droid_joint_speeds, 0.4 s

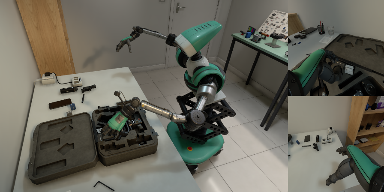R joints -52 97 92 98 99 -60 47, 613 -367 971, 19 57 -80, 94 -33 -1, 96, tips 15 -12 123, 21 106 124, 4 106 125, -13 107 122, -28 104 102. L joints 78 57 -41 84 39 -69 86, 737 418 853, 47 -27 -84, -54 -84 -3, 43, tips 15 -18 124, 24 -76 125, 6 -76 125, -10 -40 65, -22 -39 57. Torso joints 93. Base. Camera 643 1182 1615, -11 -80 -58, -99 12 2

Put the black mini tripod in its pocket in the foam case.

[0.00, 0.00, 0.00, 0.00, 0.00, 0.00, 0.00, 0.00, 0.000, 0.000, 0.000, 0.000, 0.000, 0.000, 0.000, 0.000, 0.000, 0.000, 0.000, 0.000, 0.000, 0.000, 0.000, 0.04, 0.00, 0.02, 0.00, 0.02, -0.06, -0.03, 0.55, 0.000, 0.000, 0.000, 0.000, 0.000, 0.000, 0.000, 0.000, 0.000, 0.000, 0.000, 0.000, 0.002, 0.000, 0.006, 0.000, 0.000, 0.000, 0.000]
